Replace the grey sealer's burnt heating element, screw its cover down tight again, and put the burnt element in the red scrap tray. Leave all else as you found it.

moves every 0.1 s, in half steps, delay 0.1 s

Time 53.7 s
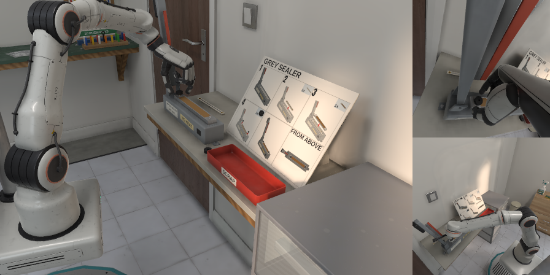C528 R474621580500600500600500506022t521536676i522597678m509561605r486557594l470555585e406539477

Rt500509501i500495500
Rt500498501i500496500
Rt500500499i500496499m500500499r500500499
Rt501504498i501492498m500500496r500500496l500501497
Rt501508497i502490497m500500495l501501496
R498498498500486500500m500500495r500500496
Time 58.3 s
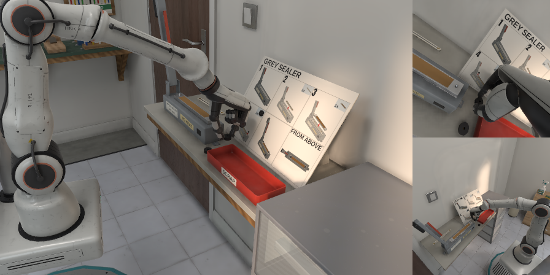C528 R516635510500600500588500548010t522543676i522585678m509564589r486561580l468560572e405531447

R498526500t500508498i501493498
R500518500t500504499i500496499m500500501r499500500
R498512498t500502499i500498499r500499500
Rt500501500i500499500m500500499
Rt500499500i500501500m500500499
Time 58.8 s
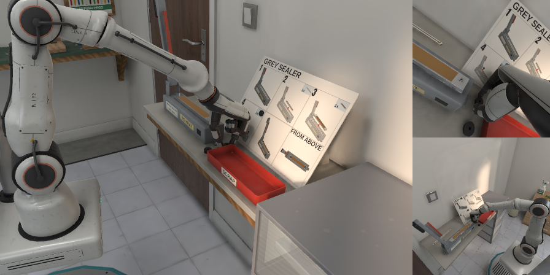C528 R516642510500600500588500548011t521542676i522586678m509564590r485561580l468560572e408532448

Rt500499500i500501500r500501500
Rt500498500i500502500
Rt500497500i499502500
Rt500492500i499510500m500499506r500499502l501498504
Ri499510500r500497509
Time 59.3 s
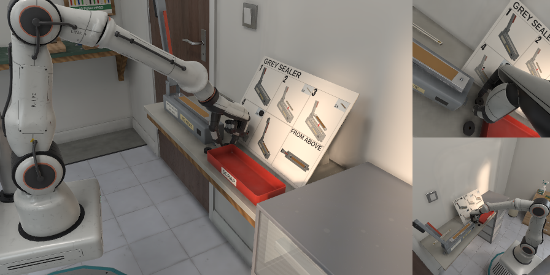C528 R516642510500600500588500548016t521539677i522590678m509564589r486561580l468560572e407532448

Ri500508500m500499510r500498506l501497507
Rr500496506l500499503
Rm500501506r500498505l500500502
Rm500500503r500498504l501500502
Rm499500503r500500503
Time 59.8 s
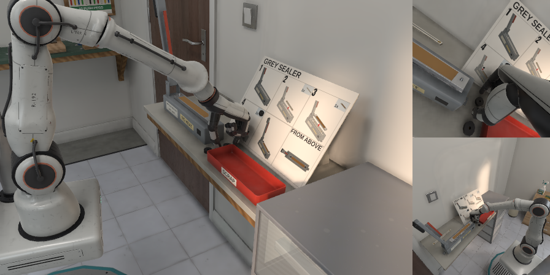C528 R516642510500600500588500548027t521533676i521600678m509563601r486556590l469557579e407532448

Rm499500503r500501502l500500502
Rm500500503r500501502l500500502
Rl500500502
Rm500500502l501500502
R500488500
R500472500l501499501
R498446500l500499501
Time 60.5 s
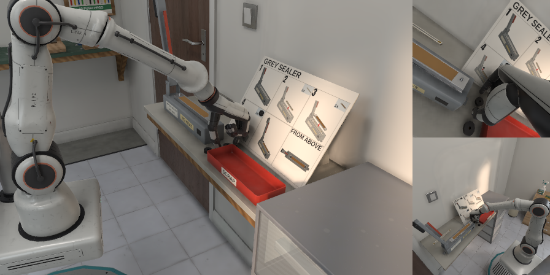C528 R516642510500600500588500548027t521533676i522600678m509562605r486557593l470556583e407532448

R497422497
R498416502
R495434505
R495462505
R498484502
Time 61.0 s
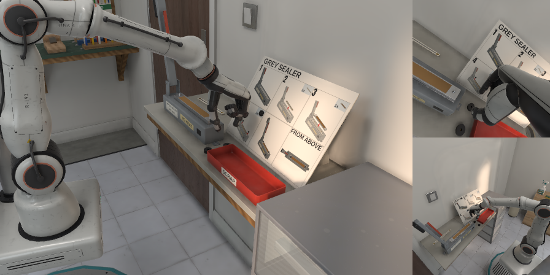C528 R515624511501600500588499548027t521533676i522600678m509562605r486557594l470555584e401531445

hold
hold
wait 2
Rt500495501i499507501
Rt500481503i499522503
Rt500464501i500537500
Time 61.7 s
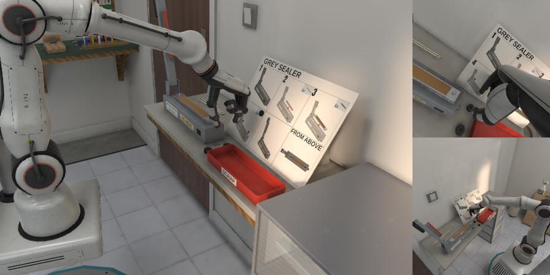C528 R515622511500600500588500548029t521532677i521602679m509562605r486557594l470555584e401531445

Rt501460497i501537496
Rt501472496i501524495
Rt500486497
hold
hold
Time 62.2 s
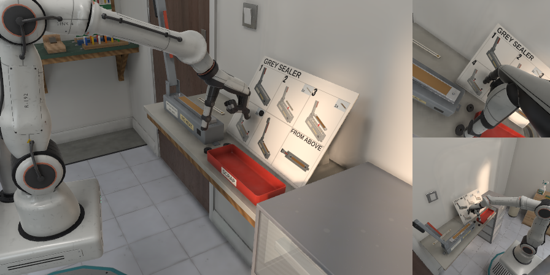C528 R515623511500600500588500548099t522485675i522648676m509562606r486557594l470555584e401531445

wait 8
R495496505t500508501i500490502
R489496514t500514501i500485502
R486494519t500516501i500483501
R482496525t500513500i500487500
R477494530t500513500i500488500
